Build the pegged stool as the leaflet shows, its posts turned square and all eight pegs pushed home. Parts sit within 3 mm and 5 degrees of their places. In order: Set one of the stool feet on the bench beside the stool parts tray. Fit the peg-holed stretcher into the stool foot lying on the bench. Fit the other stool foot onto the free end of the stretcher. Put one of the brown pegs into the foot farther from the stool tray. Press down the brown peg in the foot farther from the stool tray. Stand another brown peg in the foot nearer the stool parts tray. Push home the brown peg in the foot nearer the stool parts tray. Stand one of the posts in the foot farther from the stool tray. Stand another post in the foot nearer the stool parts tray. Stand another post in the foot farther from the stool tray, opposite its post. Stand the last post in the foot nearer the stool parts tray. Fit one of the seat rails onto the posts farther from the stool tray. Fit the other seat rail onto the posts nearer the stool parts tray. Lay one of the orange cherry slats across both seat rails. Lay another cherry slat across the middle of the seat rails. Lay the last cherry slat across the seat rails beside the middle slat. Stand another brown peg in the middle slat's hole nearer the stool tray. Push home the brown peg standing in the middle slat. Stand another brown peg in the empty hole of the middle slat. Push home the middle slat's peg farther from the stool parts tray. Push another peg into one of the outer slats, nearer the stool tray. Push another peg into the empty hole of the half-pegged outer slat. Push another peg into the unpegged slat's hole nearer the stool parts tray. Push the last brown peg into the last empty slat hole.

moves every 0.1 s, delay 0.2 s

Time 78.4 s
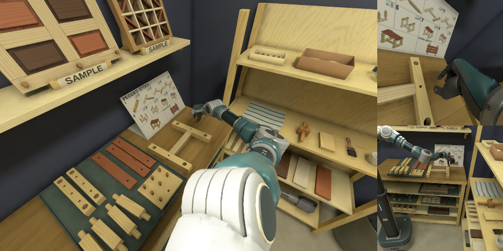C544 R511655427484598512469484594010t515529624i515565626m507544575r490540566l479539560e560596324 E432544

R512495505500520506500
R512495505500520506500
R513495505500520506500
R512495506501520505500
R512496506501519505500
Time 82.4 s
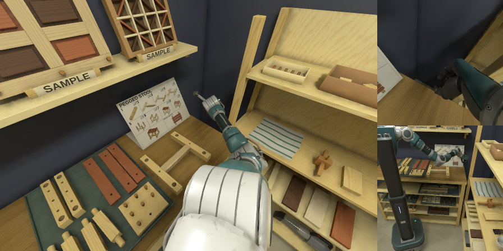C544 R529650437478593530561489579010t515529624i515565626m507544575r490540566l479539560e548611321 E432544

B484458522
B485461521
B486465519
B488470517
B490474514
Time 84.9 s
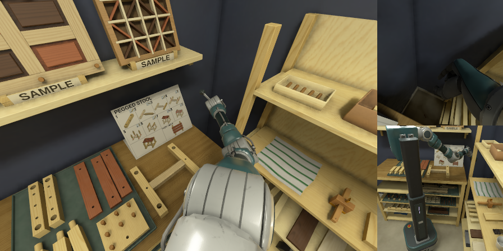C544 R539656444479591535577493564010t515529624i515565626m507544575r490540566l479539560e542609327 E432544

hold
hold
R500499498
hold
hold
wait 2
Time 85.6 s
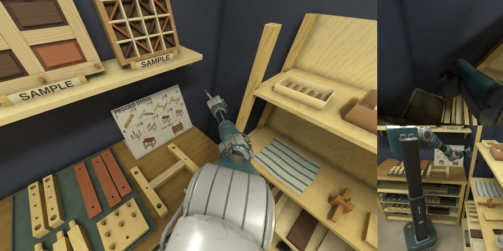C544 R543658446480591537581495558010t515529624i515565626m507544575r490540566l479539560e540608329 E432544

hold
R500499497
hold
R500499497
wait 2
R493496494502497498500
R487493489504494497500
R480490483506490495500
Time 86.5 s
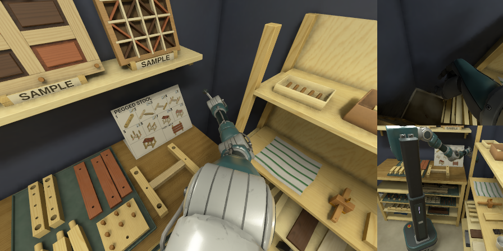C544 R543658445480591537581495558010t515529624i515565626m507544575r490540566l479539560e540608329 E432544

R477488481507488494500
R474488480508486493500e516511479
R474488481508486493500e515508481
R474488481508486493500e514506482
R474488480507487493500
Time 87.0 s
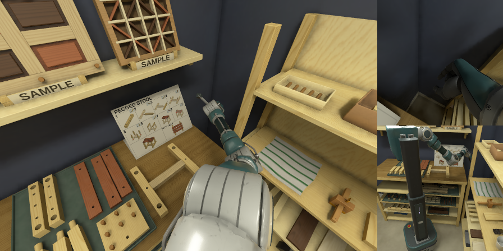C544 R534653439482589543570481569010t515529624i515565626m507544575r490540566l479539560e546615319 E432544

R475488480507487493500
R475488480508486493500
R475488481508486493500
R474488480508486493500
R474487481508486494500
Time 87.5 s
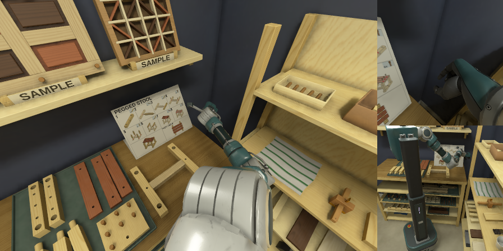C544 R522647430482585550549464579010t515529624i515565626m507544575r490540566l479539560e553618309 E432544

R475488480507486494500e512497491
R476488481507487493500e512496493
R476489481508487493500e511496493
R475488481508486493500e509497493
R475488480508486493500e508496494
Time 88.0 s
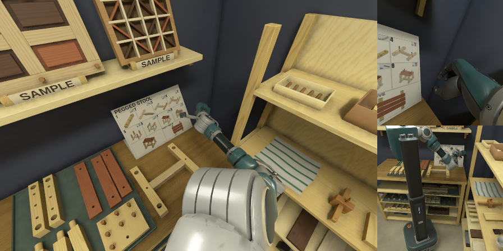C544 R509640422480580557525448582010t515529624i515565626m507544575r490540566l479539560e558618303 E432544

R475488480508486493500
R475488481508487493500
R475488481507487493500
R475488481507486493500
R476487481508486493500
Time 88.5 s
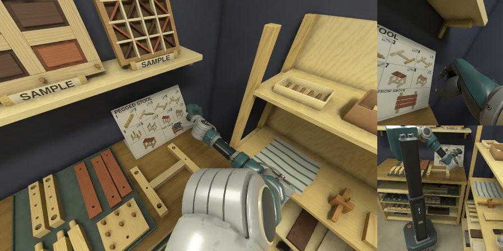C544 R497634413476574562499436576010t515529624i515565626m507544575r490540566l479539560e562617300 E432544

R476487481508486494500
R476488482508487493500
R476489482508486493500
R478490484508486493500
R480490485507486493500
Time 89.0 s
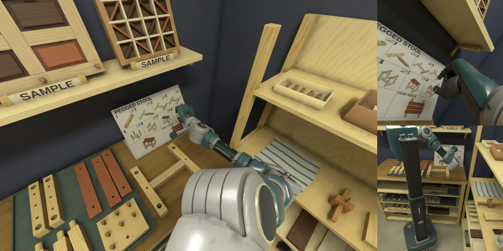C544 R485628404470569566474428564010t515529624i515565626m507544575r490540566l479539560e566614299 E432544

R482491486507487493500
R483491487508487493500
R484493489508487493500
R485493490508486493500
R487495492507486493500
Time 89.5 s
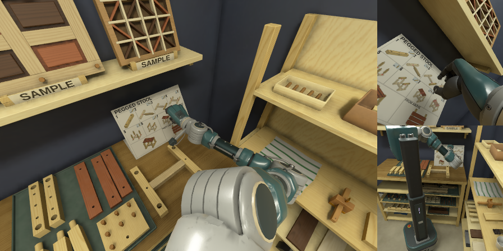C544 R474623398463565567452425546010t515529624i515565626m507544575r490540566l479539560e569609303 E432544

R489495493507486493500
R491496495507487493500
R492497496508487493500
R492497496508486493500
R492497496508486493500
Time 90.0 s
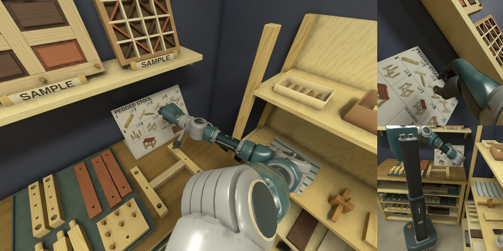C544 R468620394456561566434428522010t515529624i515565626m507544575r490540566l479539560e571602308 E432544

R492497496508487493500
R492497496507487493500
R493497497507487493500
R493496497507487494500e495494512
R494498497506489495500e495497509
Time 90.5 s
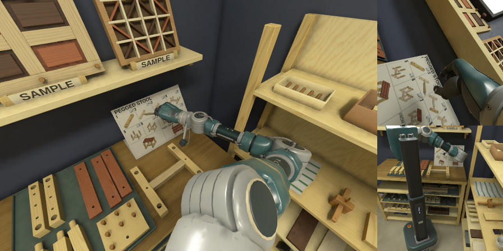C544 R464619393448558563424436497010t515529624i515565626m507544575r490540566l479539560e571596314 E432544

R495498497505492496500e496496508
R497499498503496497500e497497505
hold
hold
hold
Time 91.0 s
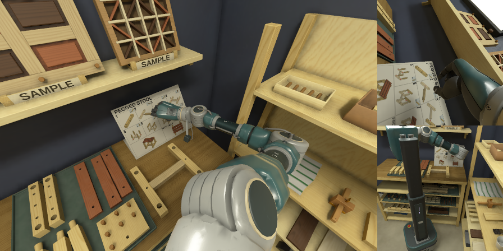C544 R461618392443557560420444478010t515529624i515565626m507544575r490540566l479539560e570592318 E432544

hold
R500499499
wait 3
B498502497
B491507488
B480515473
R502498497 B469523458
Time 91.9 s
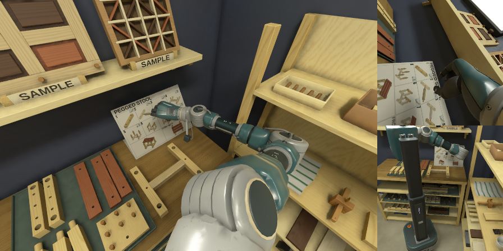C544 R461618392443557559420444478010t515529624i515565626m507544575r490540566l479539560e570592318 E432544

B459530445
B452536436
B448541429
B446544426
B446544425
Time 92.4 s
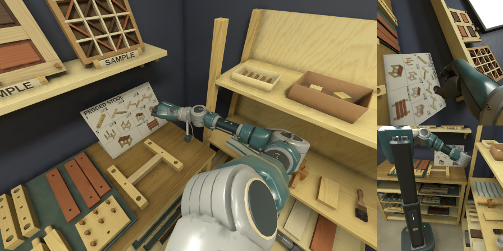C544 R461618391443557559420444478010t515529624i515565626m507544575r490540566l479539560e566592321 E432544

B447542427
B451538432
B457533440
B465527452
B475520465
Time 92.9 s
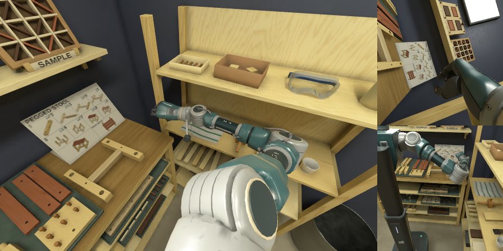C544 R460618392443557560420444478010t515529624i515565626m507544575r490540566l479539560e565593322 E432544

B485511479
hold
R498501501
hold
hold
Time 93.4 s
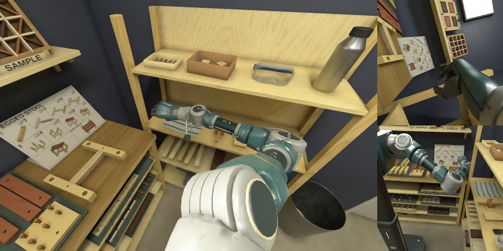C544 R460618393443557560420444478010t515529624i515565626m507544575r490540566l479539560e568593320 E432544

hold
hold
hold
hold
hold
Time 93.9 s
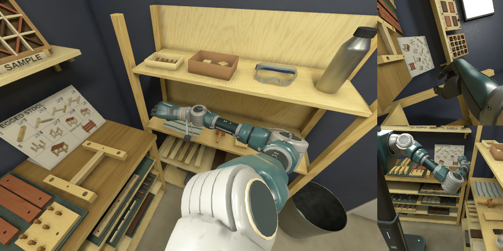C544 R461618392443557560420444478010t515529624i515565626m507544575r490540566l479539560e569593318 E432544

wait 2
R500500498
R500503498e499505500
R500507499e499509500
R499511499e499513501
R499514499e499516501
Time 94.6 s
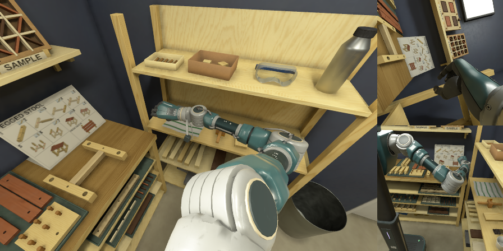C544 R461618392443557560420444478010t515529624i515565626m507544575r490540566l479539560e570593318 E432544

R500517499e499520501
R500520499e499523500
R500524499e499525500
R500527499e498527500
R500529499e497530499
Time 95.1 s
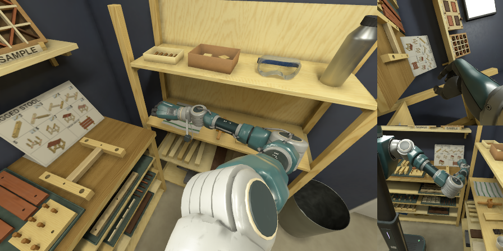C544 R461618392443557559420444478010t515529624i515565626m507544575r490540566l479539560e570593318 E432544

R500526499e498527499
R499522499e499524500
R500522499e499523501
R500522498e499524500
R500521499e499523500
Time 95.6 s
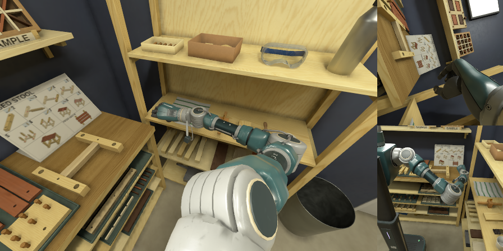C544 R461620392443557560420444478010t515529624i515565626m507544575r490540566l479539560e569594318 E432544

R499519499e499522501
R499521499e499523501
R500523499e499524500
R500522499e499524500
R500521499e499523500
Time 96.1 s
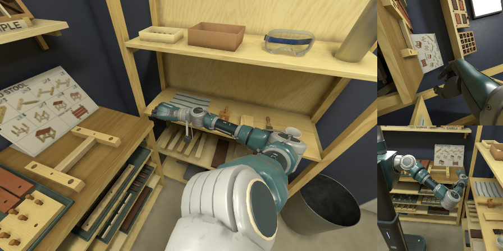C544 R461620392443557560420444478010t515529624i515565626m507544575r490540566l479539560e569594318 E432544

R500520498e499522500
R500520499e499522500
R500521499e499523500
R500521499e499523501
R500521499e499523501
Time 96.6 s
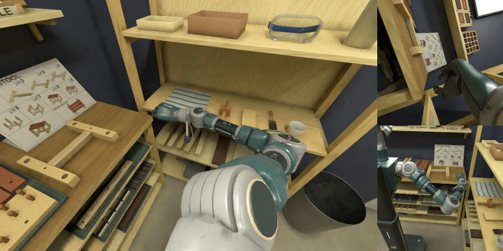C544 R461620392443557560420444478010t515529624i515565626m507544575r490540566l479539560e569594318 E432544

R499520499e499523501
R499522499e499524500
R500522499e499524500
R500522499e499523500
R500521499e499522500
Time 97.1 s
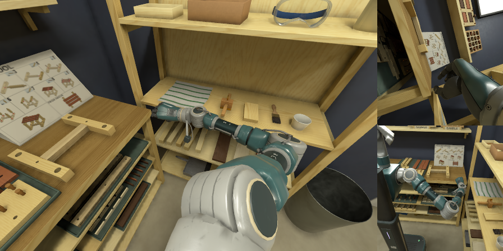C544 R461619392443557560420444478010t515529624i515565626m507544575r490540566l479539560e569594318 E432544

R500521499e499522500
R500520499e499522500
R500519499e499522500
R500519499e499521501
R500521499e499522500
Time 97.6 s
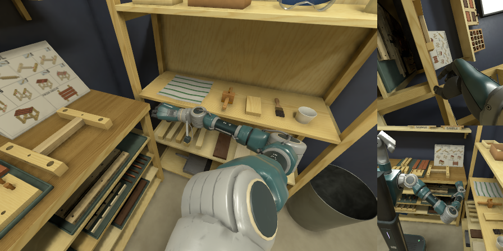C544 R461620392443557560420444478010t515529624i515565626m507544575r490540566l479539560e569594318 E432544

R499520499e499522500
R499519499e499521500
R500517499e500520501
R500520499e500522501
R500523499e499525500
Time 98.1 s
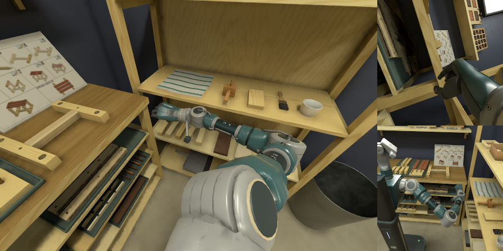C544 R461620392443557560420444478010t515529624i515565626m507544575r490540566l479539560e569594318 E432544

R500524499e499525500
R500523499e499524500
R500522499e499523500
R499520499e499522500
R500520499e499522500
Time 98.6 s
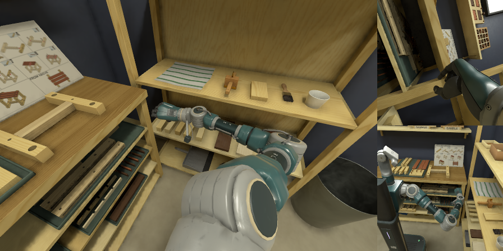C544 R461620392443557560420444478010t515529624i515565626m507544575r490540566l479539560e569594318 E432544

R500519499e500521500
R500516499e500519501
R500513499e501517502
R500509499e500513501
R500506499e500508501
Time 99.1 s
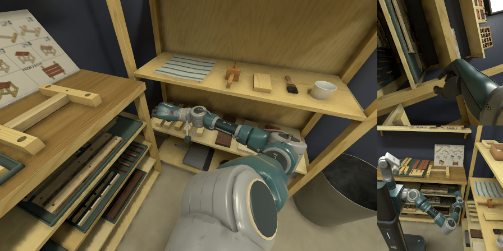C544 R461619392443557560420444478010t515529624i515565626m507544575r490540566l479539560e569594318 E432544

hold
hold
hold
hold
hold
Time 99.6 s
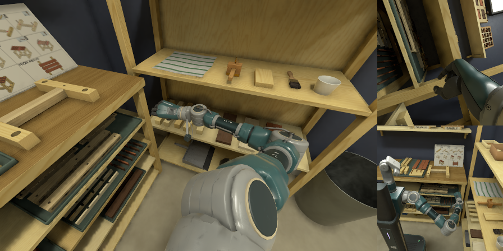C544 R461617392443557560420444478010t515529624i515565626m507544575r490540566l479539560e570592319 E432544

R500502499
R500505499e499507500
R500508499e499511500
R499512499e499514500
R499514499e499516500
R500519499e499520500
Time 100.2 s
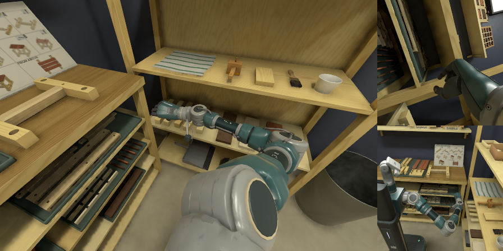C544 R461618392443557559420444478010t515529624i515565626m507544575r490540566l479539560e570592319 E432544

R500522499e499523500
R500525499e498526499
R500525500e498527499
R500526500e498527499
R500523499e499524500
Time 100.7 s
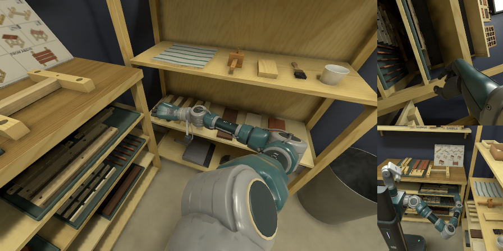C544 R461619392443557559420444478010t515529624i515565626m507544575r490540566l479539560e570592319 E432544

R500522499e499524500
R500521499e499524500
R500522500e499524500
R500522499e499523500
R500521499e499522500
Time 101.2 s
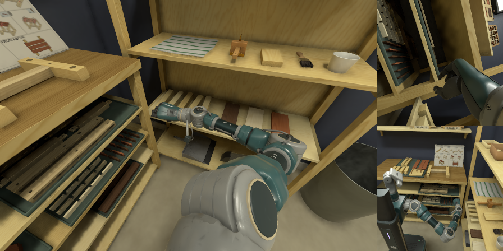C544 R461620392443557560420444478010t515529624i515565626m507544575r490540566l479539560e569593318 E432544

R499520499e499522500
R499520499e499522501
R500522500e499523500
R500520500e500522500
R500521499e499523500
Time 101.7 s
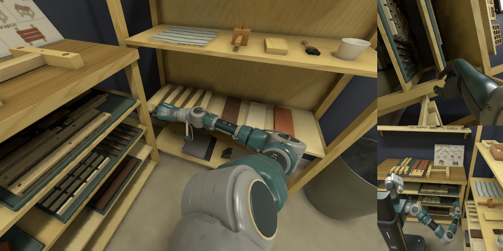C544 R461620392443557559420444478010t515529624i515565626m507544575r490540566l479539560e569593318 E432544

R500521499e500523500
R500522499e500523500
R500521500e500523500
R500522499e499524500
R500522499e499524500
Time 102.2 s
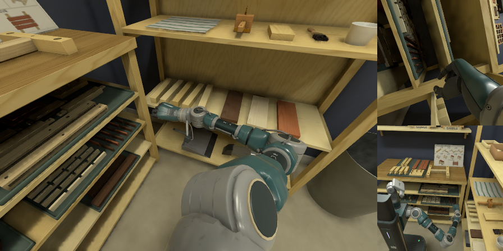C544 R461620392443557560420444478010t515529624i515565626m507544575r490540566l479539560e569593318 E432544

R500522499e499524500
R500521500e499523500
R500521500e499523500
R500521499e499522500
R500521499e499522500
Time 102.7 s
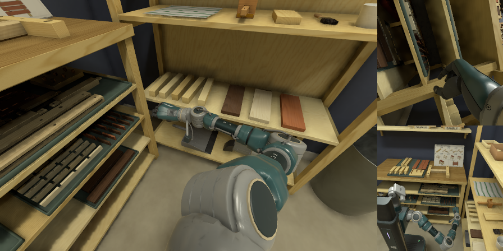C544 R461620393443557560420444478010t515529624i515565626m507544575r490540566l479539560e569593318 E432544

R500520499e499522500
R500520500e499522500
R500519499e499521500
R500519499e499521500
R500519499e500521501
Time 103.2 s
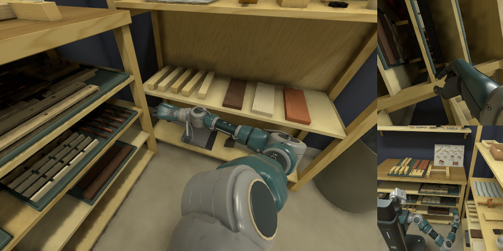C544 R461620393443557560420444478010t515529624i515565626m507544575r490540566l479539560e569593318 E432544

R500521500e499523501
R499522500e499524501
R499523500e499525500
R500523499e499524500
R500521499e500523500
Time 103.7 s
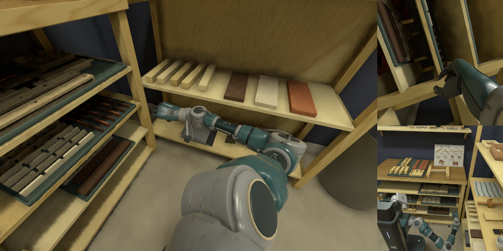C544 R461620393443557560420444478010t515529624i515565626m507544575r490540566l479539560e569593319 E432544

R500522499e500524500
R500523500e499526500
R500523500e499525500
R500521500e500523500
R500519499e500521501
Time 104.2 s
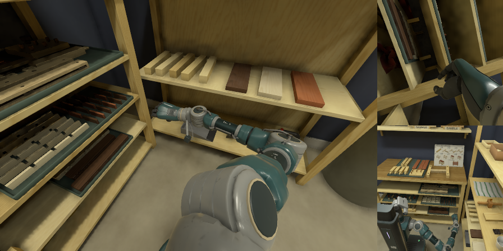C544 R461619393443557560420444478010t515529624i515565626m507544575r490540566l479539560e569593319 E432544

R500516499e501519501
R500512500e500515501
R500508500e500510500
R500505500e499506500
hold
